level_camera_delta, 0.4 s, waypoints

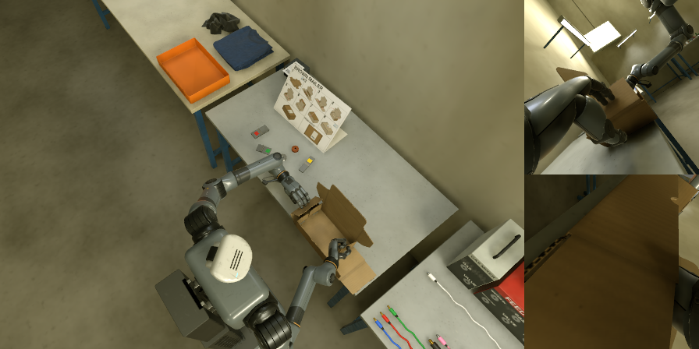R 351 1585 464, 89 32 32, -34 3 94, 0, tips 15 35 108, 24 50 110, 6 45 63, -14 43 56. L 129 1558 668, 45 67 -60, -39 75 54, 67, tips 17 -5 124, 27 -89 125, 6 -89 125, -16 -89 120. Base. Camera 2438, -3 88 47, 100 3 0

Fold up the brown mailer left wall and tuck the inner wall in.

R501504500502500496501t503520488i499484488m500500501r500500500 L527496464500500500501t500501500i500500500m500500500 B500500500
